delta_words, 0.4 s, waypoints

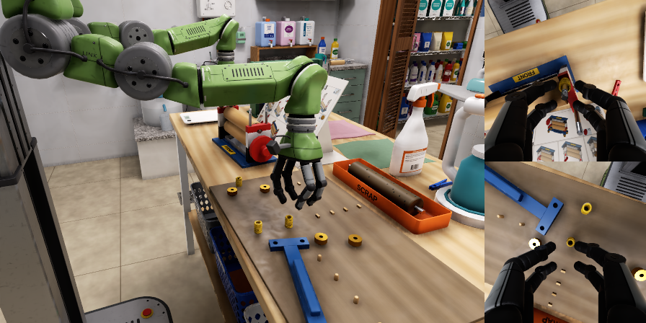R 115 365 623, -3 98 -18, -65 12 75, 28, tips 19 -22 147, 18 22 147, -18 22 147, -18 -22 147. L -63 289 1199, -3 100 -1, -4 0 100, 27, tips 18 22 147, 18 -21 146, -18 -21 146, -18 21 147. Base. Camera 443, -1 40 91, 100 1 0

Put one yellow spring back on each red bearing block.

R right 1 down 2 away 2 tipaway 10 cw 9 tipright 3 close 1t500500500m500500500r500500500 L right 0t500501500i500500500m500500500r500500500 B500500500
